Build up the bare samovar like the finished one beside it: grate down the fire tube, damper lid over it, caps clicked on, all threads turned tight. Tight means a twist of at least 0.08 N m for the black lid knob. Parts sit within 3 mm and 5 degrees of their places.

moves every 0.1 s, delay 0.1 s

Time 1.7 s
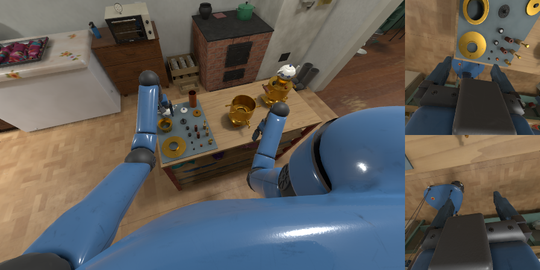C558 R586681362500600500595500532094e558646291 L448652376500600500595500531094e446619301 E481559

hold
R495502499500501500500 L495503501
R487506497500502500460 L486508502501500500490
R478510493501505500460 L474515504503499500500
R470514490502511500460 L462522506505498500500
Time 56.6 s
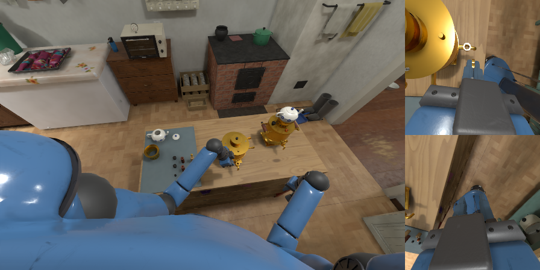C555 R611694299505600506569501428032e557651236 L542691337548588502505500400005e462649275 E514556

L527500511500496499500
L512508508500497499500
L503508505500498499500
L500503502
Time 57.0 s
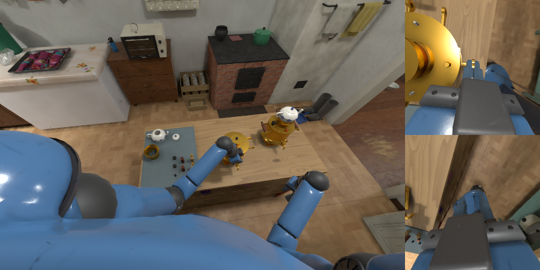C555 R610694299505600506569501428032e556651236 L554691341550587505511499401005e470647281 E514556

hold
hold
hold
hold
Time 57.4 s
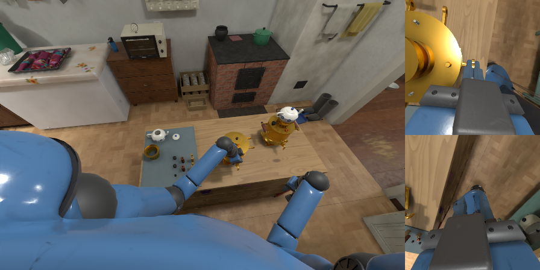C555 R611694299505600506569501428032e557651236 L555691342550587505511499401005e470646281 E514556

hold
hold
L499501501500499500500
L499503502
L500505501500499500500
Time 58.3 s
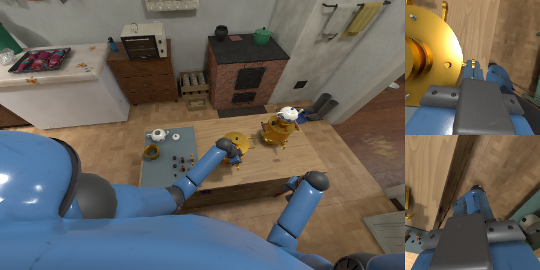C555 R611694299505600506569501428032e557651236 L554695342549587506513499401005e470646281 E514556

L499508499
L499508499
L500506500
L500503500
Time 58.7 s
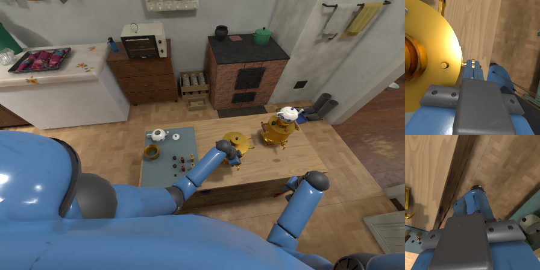C555 R611694299505600506569501428032e557651236 L554698342550587506513499401005e470647281 E514556

L500501500
hold
hold
L500501500500500500510
L500501500500500500509
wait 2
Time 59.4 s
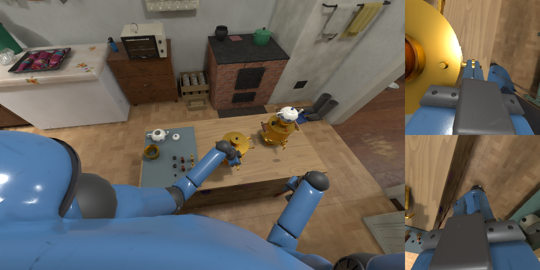C555 R611694299505600506569501428032e557651236 L555699342550586506513500401005e470647281 E514556

hold
hold
L497494500
L492486499
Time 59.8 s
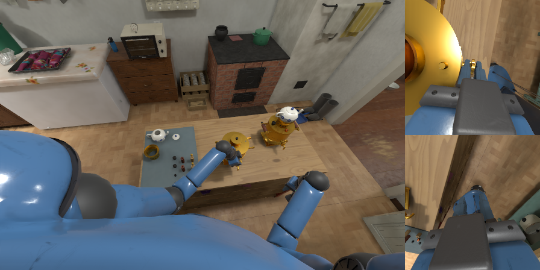C555 R611694299505600506569501428032e557651236 L554699342550587506513499401014e470647281 E514556

L485482497501501502500
L478484495502502504500
L472493493504504507500
L465506490506507511500
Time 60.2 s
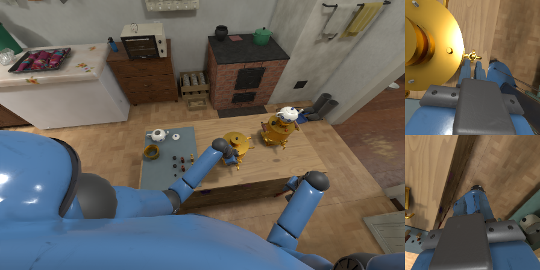C555 R611694299505600506569501428032e557651236 L547693341546588507511503401014e467648279 E514556

L461514490507508514500
L460516490507508515500
L460516489507508516524
L461516489506508516500
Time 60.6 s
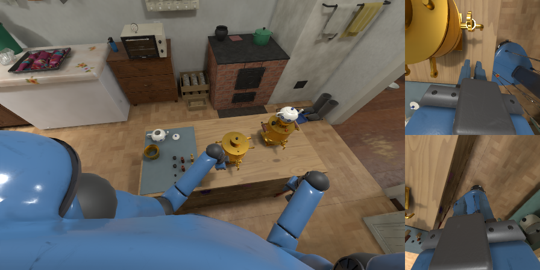C555 R611694299505600506569501428032e557651236 L532697337531594512499513401014e460650271 E514556

L462515490506508516500
L462514492506508516500
L463514493506507516500
L466513494506507516500
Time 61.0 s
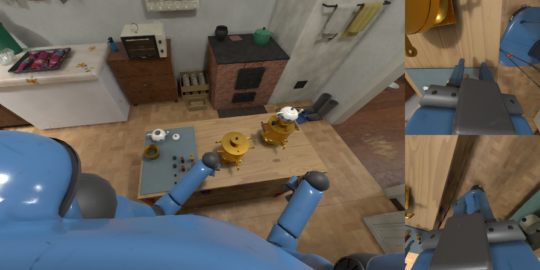C555 R611694299505600506569501428032e557651236 L512705333506598520481520404038e454651264 E514556

L468512495506508516500
L470511496506508515500
L471511497506508515500
L473510498505509516500
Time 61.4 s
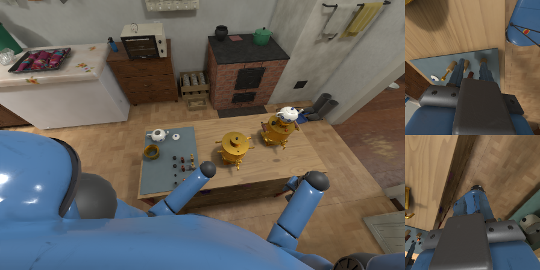C555 R611694299505600506569501428032e557651236 L498710331487595529464523409038e449651259 E514556

L475509500505509516500
L476508501505509516500
L478508502505509516500
L479507503506508515500
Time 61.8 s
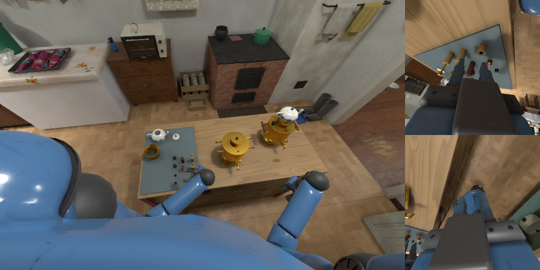C555 R611694299505600506569501428032e557651236 L487714331469587539447518417038e446650257 E514556

L480506504506508515500
L482506505505508516500
L484505507506508516500
L486504508507508515500
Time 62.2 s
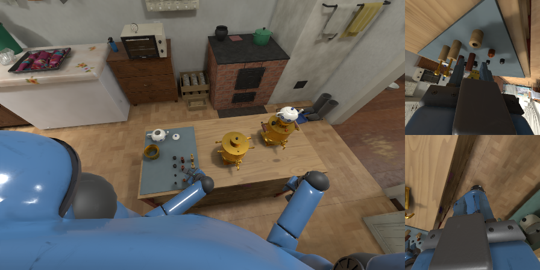C555 R611694299505600506569501428032e557651236 L479717333455573551433511426038e444650256 E514556

L487504508507508515500
L489504508507508514500
L493503507507507511500
L495502506505505508500
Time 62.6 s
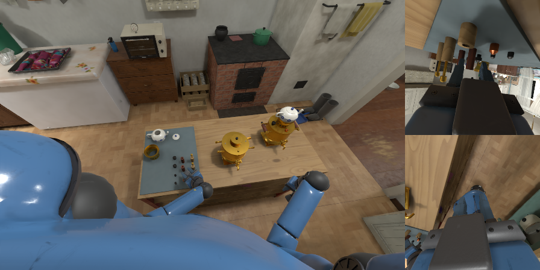C555 R611694299505600506569501428032e557651236 L473719337448556564423502436038e445650257 E514556

L497501504503503505500
L499501502502501502500
hold
hold
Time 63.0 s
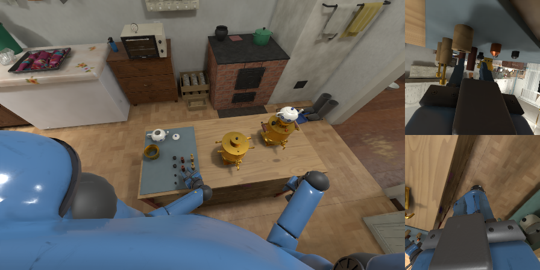C555 R611694299505600506569501428032e557651236 L472720338447550569421500439038e446651258 E514556

hold
hold
L495504506
L491508513499501501500
L490509514
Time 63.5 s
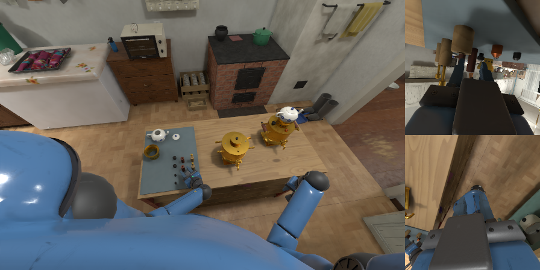C555 R611694299505600506569501428032e557651236 L471721340447550569421500439038e447651259 E514556

L492508512500500500462
L495505507
L498502503
hold
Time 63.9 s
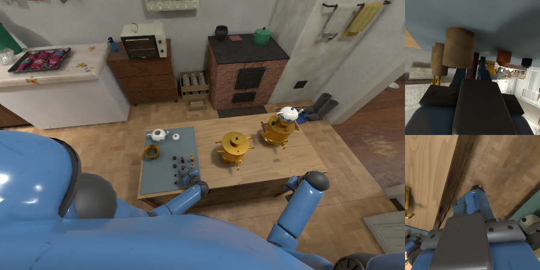C555 R611694299505600506569501428032e557651236 L468724344447550569421499439023e449651260 E514556

hold
hold
hold
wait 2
L499487500
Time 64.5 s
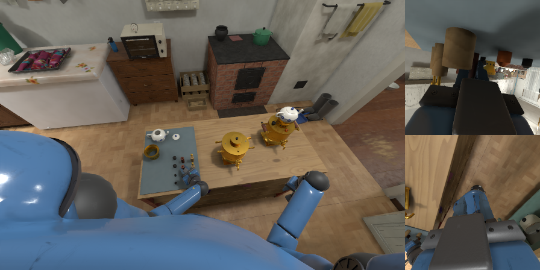C555 R611694299505600506569501428032e557651236 L468724344447550569421499439021e449651260 E514556

L500474500
L503468500495501498500
L507467500490501495500
L511467502487501494500
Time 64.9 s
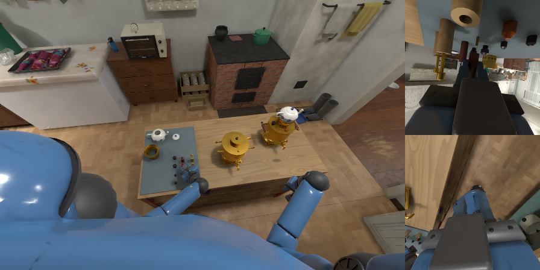C555 R611694299505600506569501428032e557651236 L469713345449555566420498440021e445650256 E514556

L514468504485502493500
L515472505484503493500
R499500501 L517478506483503493500
R490499504 L518483506483503493500
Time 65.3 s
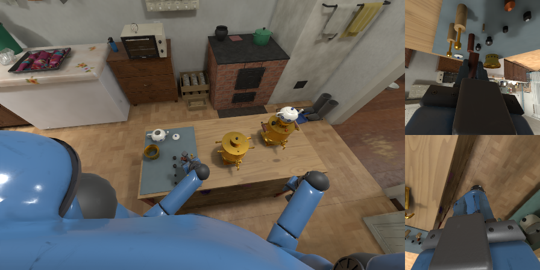C555 R611694299505600506569501428032e557651236 L475700346458574553417493444021e445650256 E514556

R480499509500501500500 L519486506484503493500
R467500514501502500500 L520489507484504493500
R456501517501504502500 L521491508484505493500
R451502518500506505500 L521493508484505492500
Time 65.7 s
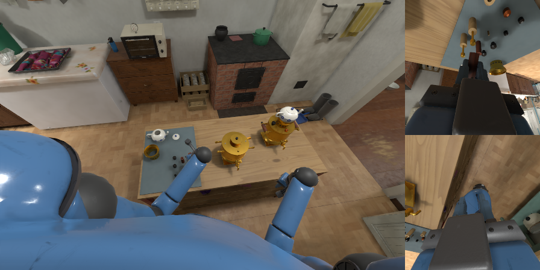C555 R599694304505600507568502427032e555651234 L484694349470589534413489451021e453651264 E514556

R450503519500507507500 L522493508484505492500
R449503518499509509500 L523493509485506492500
R449502518498511510500 L524493510485506491500
R449502519497512511500 L523493510485506491500
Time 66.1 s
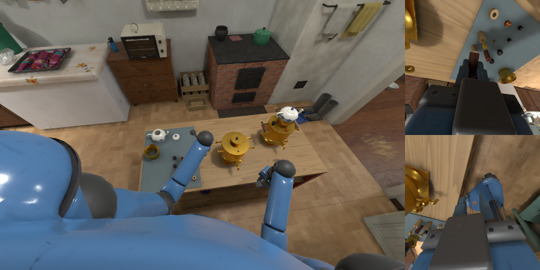C555 R577695312495600505558507419032e555651234 L494691353483598513408490462021e461649277 E514556

R448502519496512512500 L523493510485507491500
R447501519496512512500 L522494510486507491500
R448501519496513512500 L522494510486507491500
R448501519496513512500 L522494510486506491500
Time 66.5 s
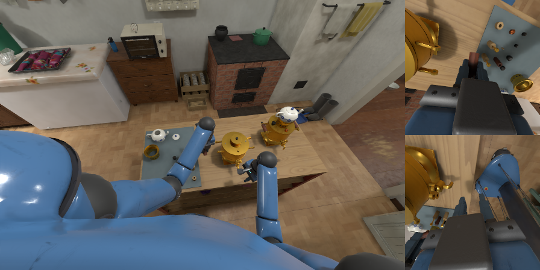C555 R554696321480598502540510409032e556651240 L504689357497600492404495474021e467644291 E514556

R448502519496513512500 L522495509486506491500
R449502520496513512500 L521497508486506490500
R449502520496513512500 L521497508486506489500
R448502520496512512500 L521498508486505489500
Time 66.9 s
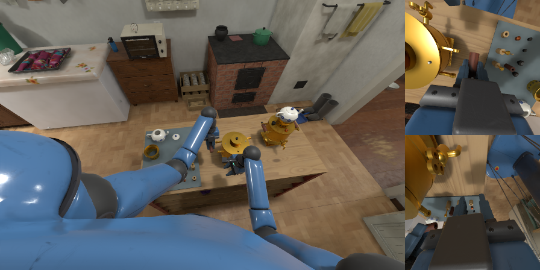C555 R532697329464593501520509402032e555650248 L514687361509595470402504483021e473636305 E514556

R448502520497511512500 L520499507488504490500
R449502520497511512500 L515501505491503492500
R449503520497512512500 L510503503494502494500
R449503519497512512500 L506502501
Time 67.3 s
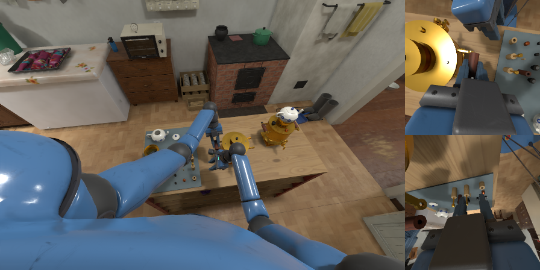C555 R509698337449586503502505400032e552648255 L522687364519586453402515487021e477626318 E514556

R452503517498510512500 L502500500500500499500
R463503512498508509500
R476503507499505506500
R488502504500503504500
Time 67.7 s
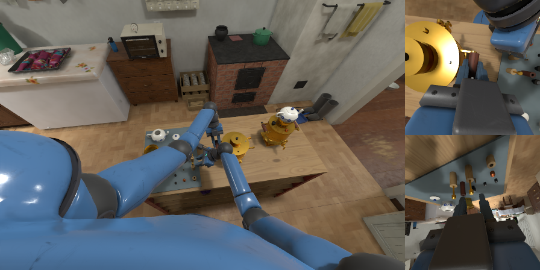C555 R491700344438578507488500401032e548646262 L523688364521585452402517488021e478624320 E514556

R497501502
hold
hold
hold
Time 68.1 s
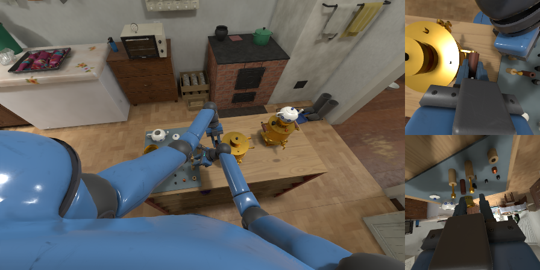C555 R489701345436576509487500401032e547646263 L523688364521585452402517488021e478624320 E514556

hold
L500500500
hold
R499499499
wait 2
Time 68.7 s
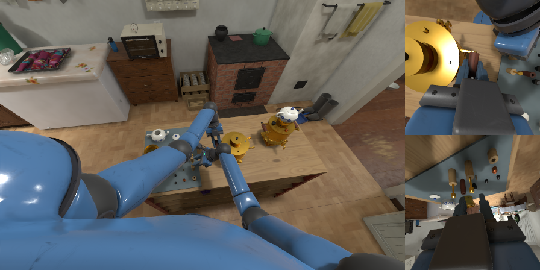C555 R489701344436576509487500401032e547646263 L523688364521585452402517488021e478624321 E514556

R500500500
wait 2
L500500500504499500500
L500501500507498500500
L501502499506498500500
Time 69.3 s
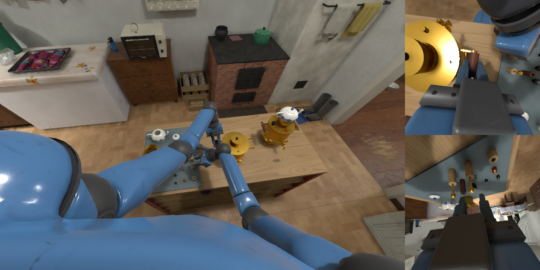C555 R489701344436576509487500401032e547646263 L523688364521587455402517487021e477625319 E514556

L501503499
L500503499
L501502499
L501502499499500500500
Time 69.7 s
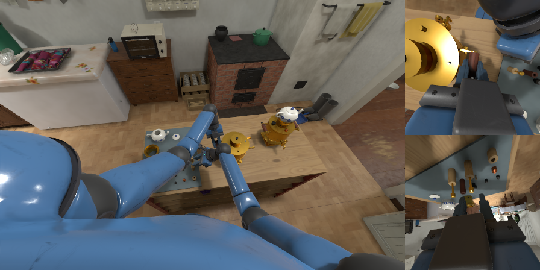C555 R489700345436576509487500401032e548646263 L523689364522589460403518487021e476628316 E514556

L501503499
L500502499499501500500
hold
hold
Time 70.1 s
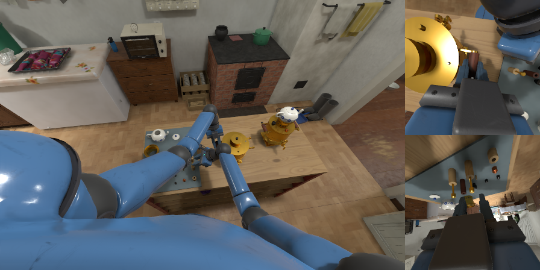C555 R489701344436576509487500401032e547646263 L523690364522588458402518487021e477627316 E514556

L501503499497500499500
L501505499495500499500
L501506500495501500500
L501506500497501500500
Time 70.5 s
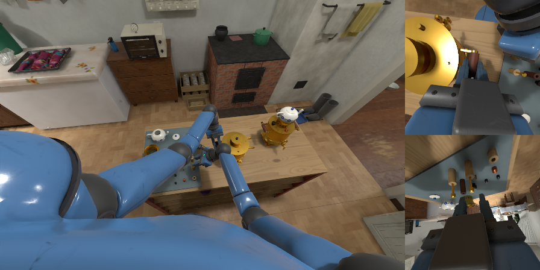C555 R489701345436576509487500401032e548646263 L524691364522586455403518486021e478625319 E514556

L501504500
L501503500
L500501500500500500500
L500500500
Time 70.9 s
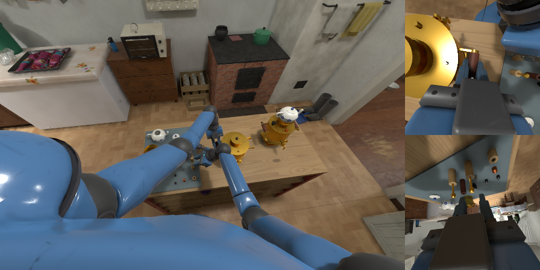C555 R488701345436576509487500401032e547646263 L524694364522585452402517487021e479622322 E514556

hold
hold
hold
hold
R494506501
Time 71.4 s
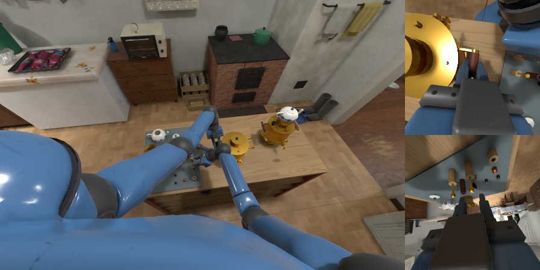C555 R489701344436576509487500401032e547646263 L524694364522585452402517487021e479621322 E514556

R488513502500500499500
R487514502
R489512501500500500468
R493508501
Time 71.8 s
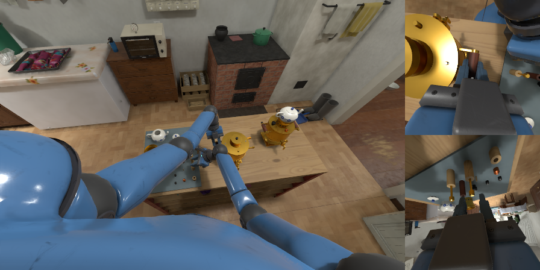C555 R485705345437577509487500401032e546645265 L524694364522585452402517487021e479621322 E514556

hold
R500500500
hold
hold
